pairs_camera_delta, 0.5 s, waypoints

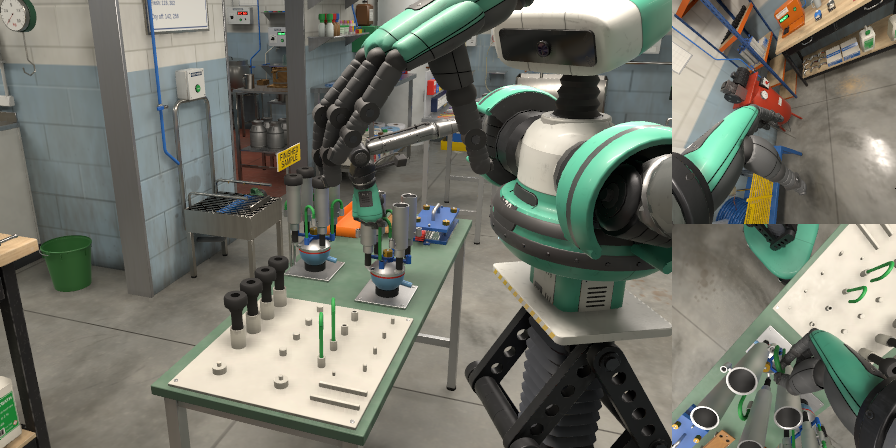R 122 -13 1603, 31 31 90, -3 95 -31, 0, tips 15 37 125, 16 56 126, 6 44 68, -10 41 61, -22 40 55. L 54 -47 464, 1 94 33, 99 -5 10, 96, tips 15 12 123, 21 -106 124, 4 -106 125, -13 -107 122, -28 -104 102. Base. Camera 780, -1 -94 -34

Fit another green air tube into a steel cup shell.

R: position x=+3 y=+1 z=+6 rotation rx=+0.7 ry=-0.7 rz=-0.3 thumb thumb_x=+1 thumb_y=+6 thumb_z=-2 index index_x=+0 index_y=-6 index_z=-2 middle middle_x=+0 middle_y=+0 middle_z=+0 ring ring_x=+0 ring_y=+0 ring_z=+0 little little_x=+1 little_y=+0 little_z=+0 | L: position x=+0 y=+0 z=+0 | base forward=+0 left=+0 turn_left=+0.0
